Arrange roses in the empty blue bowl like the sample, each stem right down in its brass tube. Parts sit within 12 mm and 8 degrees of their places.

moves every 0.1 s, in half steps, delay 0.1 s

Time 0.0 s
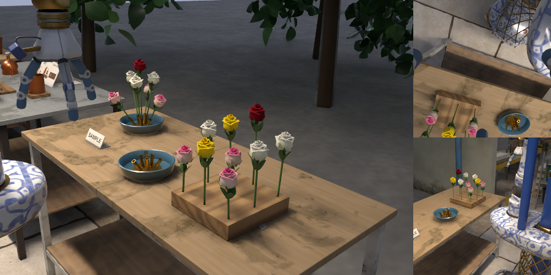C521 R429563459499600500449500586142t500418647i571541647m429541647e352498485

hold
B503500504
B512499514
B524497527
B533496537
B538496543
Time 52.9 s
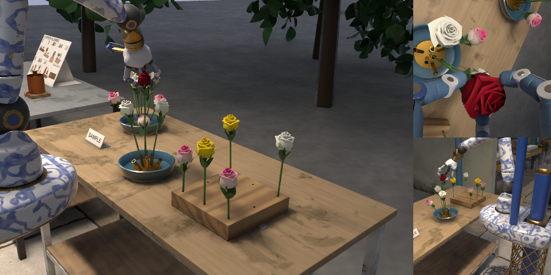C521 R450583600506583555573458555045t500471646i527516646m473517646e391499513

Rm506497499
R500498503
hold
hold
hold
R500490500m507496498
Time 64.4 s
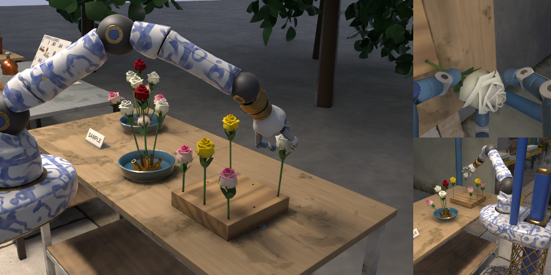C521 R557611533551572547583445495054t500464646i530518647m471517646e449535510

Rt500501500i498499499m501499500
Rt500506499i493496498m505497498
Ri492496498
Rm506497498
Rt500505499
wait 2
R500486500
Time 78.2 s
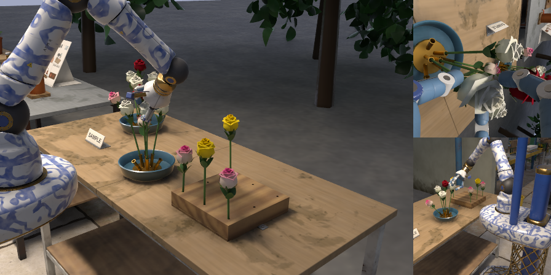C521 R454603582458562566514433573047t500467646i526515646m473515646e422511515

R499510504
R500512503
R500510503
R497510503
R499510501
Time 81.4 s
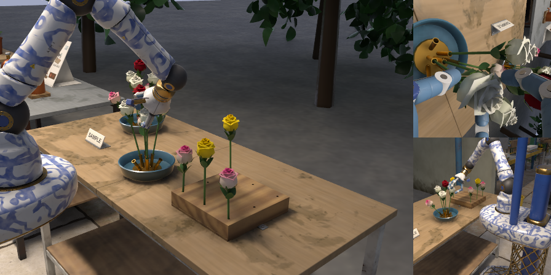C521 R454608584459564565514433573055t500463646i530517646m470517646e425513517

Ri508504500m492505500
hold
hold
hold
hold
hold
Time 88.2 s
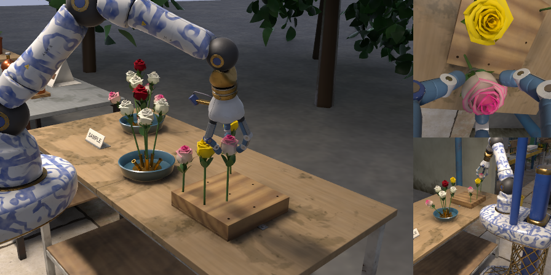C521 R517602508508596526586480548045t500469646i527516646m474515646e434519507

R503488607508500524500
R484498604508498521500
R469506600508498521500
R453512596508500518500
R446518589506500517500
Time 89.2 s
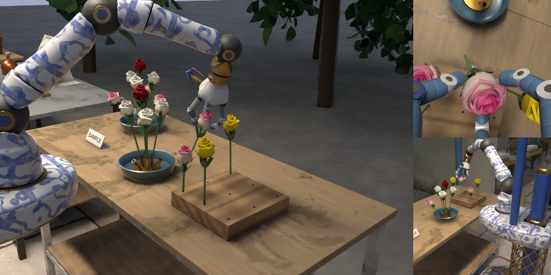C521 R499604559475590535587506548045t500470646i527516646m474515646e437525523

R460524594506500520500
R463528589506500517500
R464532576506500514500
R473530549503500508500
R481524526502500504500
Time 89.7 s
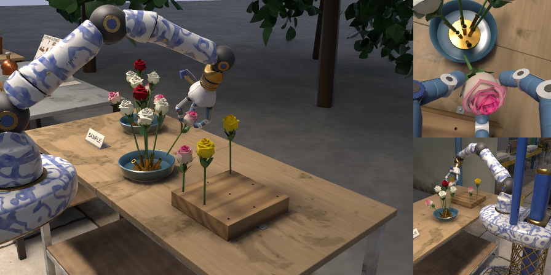C521 R488611582461583539586517549044t500470646i527516646m474515646e439532533

R492512509501500501500
R497504503
Ri494495498m506499499
hold
hold
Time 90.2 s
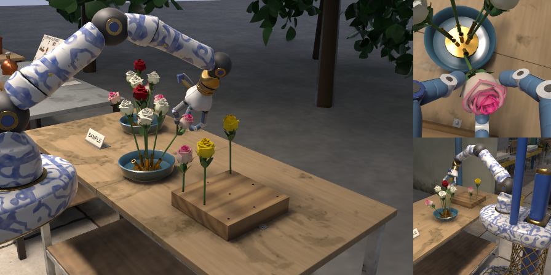C521 R486614586459582540585518549044t500470646i527515646m475515646e439533534

R500504500
R497508503501500499500i493498498m505497498
R497510506
R499508504501502499500
R497508503
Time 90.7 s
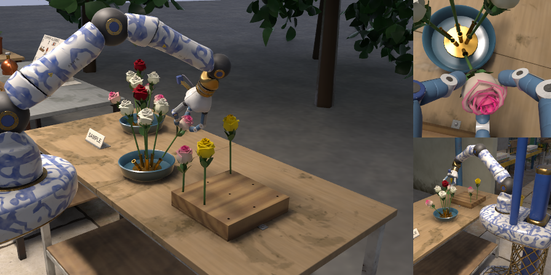C521 R485616586460582541585518549044t500470646i527515646m475515646e439533534

R496508502
R493508502
R494510503
R494510503
R493510502
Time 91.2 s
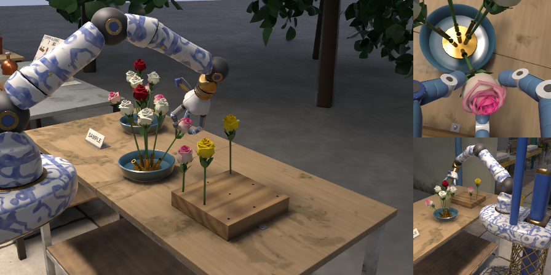C521 R484618587461582541586517548044t500470646i526515646m475515646e439533535

R492508500501500499500
R493508499
R493510499501502499500
R492510500
R492508500
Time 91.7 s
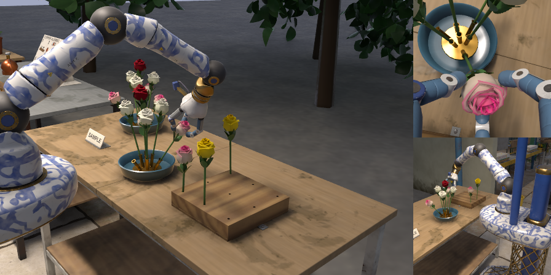C521 R483621587461582542586516548044t500470646i526515646m475515646e438532535

R492506500501500499500t500503500i493498498m505497498
R493508499
R493508499501502499500
R494508500
R492510500501500499500
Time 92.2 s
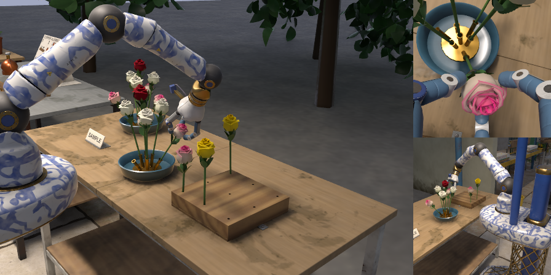C521 R481623587462582543587515547044t500471646i525515646m474515646e437531534

R493510502
R494510503
R494510503
R494510500
R494510500
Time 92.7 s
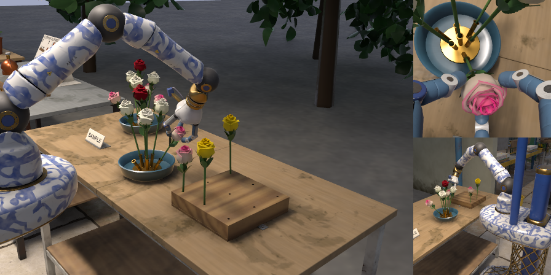C521 R479626588463582544587514548043t500471646i525516646m474515646e437531535

R496508502
R494510503
R493510502
R500500500
R501496501
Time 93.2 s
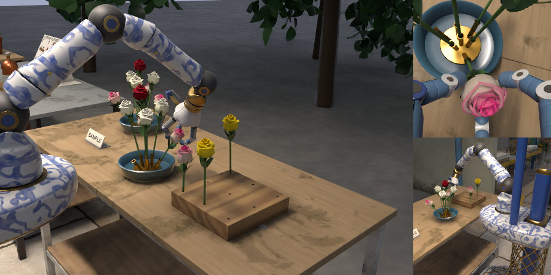C521 R478628588463582544587514547043t500471646i525516646m475515646e437531535

Ri495496498m505498499
hold
hold
hold
Ri495498499
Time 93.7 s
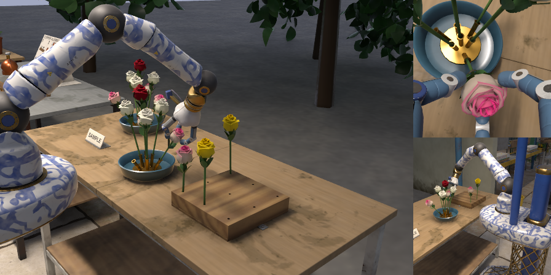C521 R478628588463582544587514547045t500470646i526515646m474516646e437531535

Rt500501499i498499499m502499499
Rt500499500i500500499m499500500
Rt500499500i501500500m499501500
Rt500498500i501501500m499501500
Rt500498500i502501500m498501500
Rt500496500i503502500m497502500
Rt500491500i509505500m492504500
Rt500488500i511506500m489506500
hold
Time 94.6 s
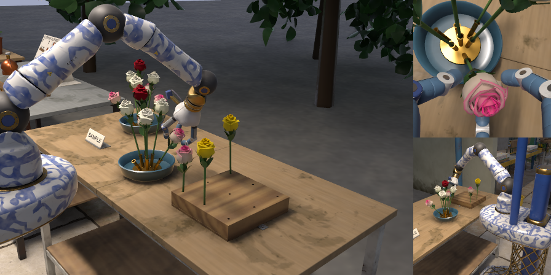C521 R478628588463582544587514547055t500464647i530518646m470518646e437531535

Ri505503500
Ri502501501
hold
hold
R504490496
R510478490
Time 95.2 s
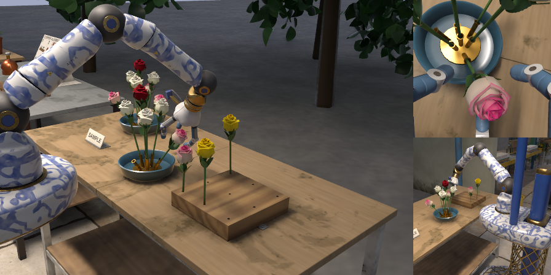C521 R478627588463582544587514547074t500455646i539522647m461523646e437531535

R519458480499500499500
R529444472494500497500
R530436465483496495500
R529438458473492494500
R525450447467492491500
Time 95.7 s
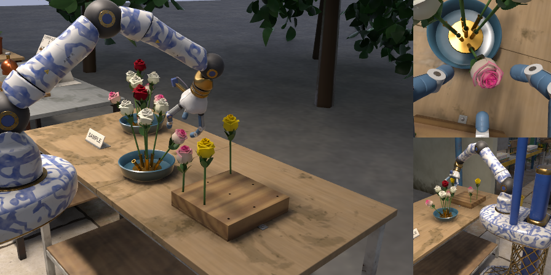C521 R484615581465586536587515548074t500455646i539522647m461523646e436528533

R524464434466492490500
R519480419466490490500
R515492409466490490500
R512496409466490490500
R508496416466492490500
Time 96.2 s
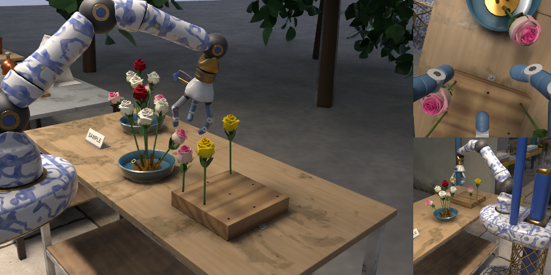C521 R490608561472596507584522549074t500455646i539522647m461523646e432525534

R502492431466492490500
R500492442470492491500
R499496458479494493500
R499502469486496498500
R500504483
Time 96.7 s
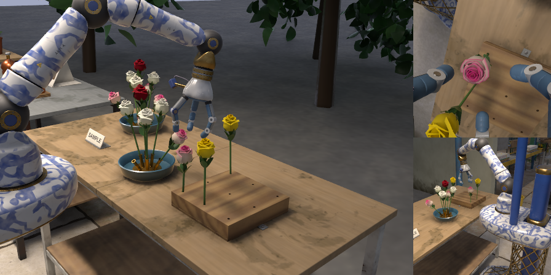C521 R490607544479596483583527548074t500455646i539522647m461523646e428522535

hold
hold
hold
R499508499
R496522496499500499500
R490540493
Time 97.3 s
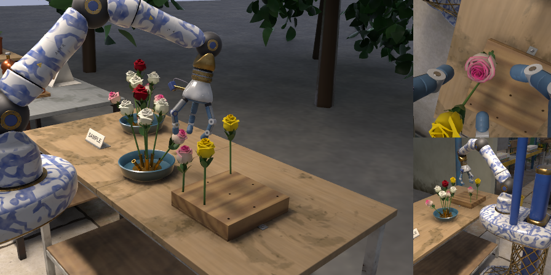C521 R490608543479596480583528548074t500455646i539522647m461523646e428522535

R487554490
R487558488
R488552489t500503500i497499500m502498501
R491538492t500505500i496498500m504497501
R494524494i496498500m504497500
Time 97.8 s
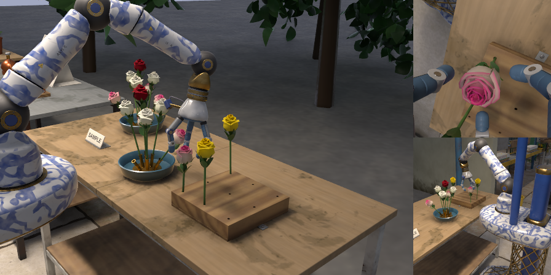C521 R487622540479596480583528548072t500456647i538522647m462522647e429523536

R497512497t500504499i495497499m505497499
R499504499t500501500i499499500m501499500
hold
Rt500502500i498499500m502499500
Rt500505500i496497500m505498500
hold
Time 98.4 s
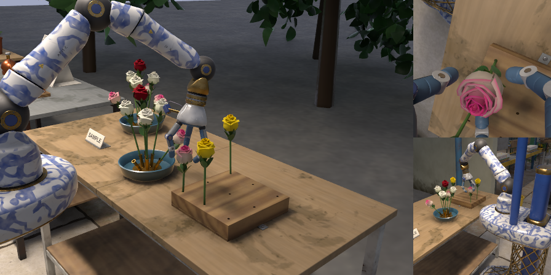C521 R486624540480596480583528548061t500461646i534519647m466519647e429524536

Rt500504500i496498500m504498500
Rt500504500i496498500m504497500
Rt500504500i496498500m504497500
Rt500504500i496498500m504497500
Rt500501500i499500500m501499500
Rt500503499i495497498m505497498
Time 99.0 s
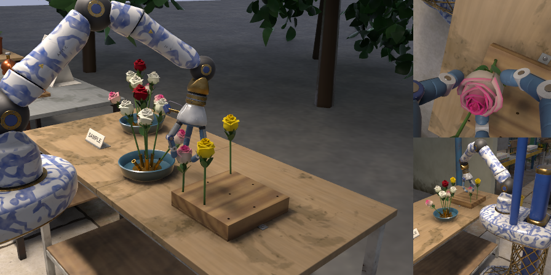C521 R487624540480596480583528548049t500468647i528516647m472516647e429524536

Rt500505499i493496498m507496498
Rm507496498
Rt500505499
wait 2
R500486500
R501468499e490492502
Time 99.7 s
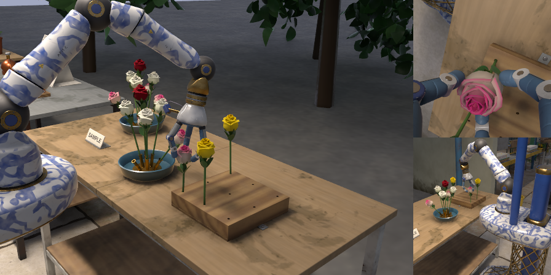C521 R486624540480596480583528548046t500469647i527515647m473515647e429524536

R501444499
R499426501
R483430509501496499500
R462446519504494493500
R434464534507490487500
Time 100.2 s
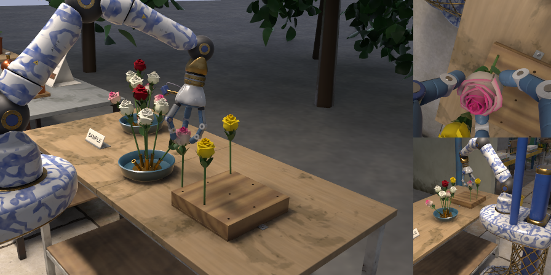C521 R485609541481596481583526550046t500469647i527515647m474515646e424519534

R412476546509486481500
R399484551511484480500
R397488551512484478500
R401490549512484478500
R401492549512482478500
